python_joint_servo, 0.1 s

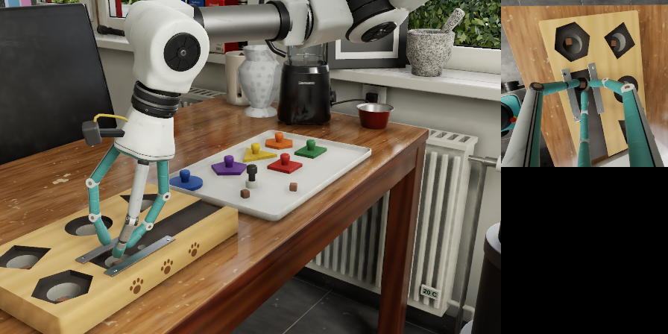R joints 54 11 -77 83 -136 75 -72, 508 153 62, 25 18 -95, 77 -64 8, 21, tips 0 -18 199, 14 9 200, -14 8 199. Torso joints 463. Base. Camera -46 581 430, 56 -75 -35, -80 -60 0
arm.servo_j([0.939, 0.186, -1.343, 1.441, -2.372, 1.303, -1.258])
arm.gripper.move(0.021)
arm.move_thumb(0.000, -0.018, 0.199)
arm.move_index(0.014, 0.009, 0.200)
arm.move_middle(-0.014, 0.008, 0.199)
torso.move(0.463)
base.move(0.000, 0.000, 0.000)

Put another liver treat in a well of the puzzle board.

arm.servo_j([0.959, 0.256, -1.327, 1.538, -2.355, 1.352, -1.215])
arm.gripper.move(0.029)
arm.move_thumb(0.000, -0.021, 0.199)
arm.move_index(0.018, 0.011, 0.200)
arm.move_middle(-0.018, 0.011, 0.200)
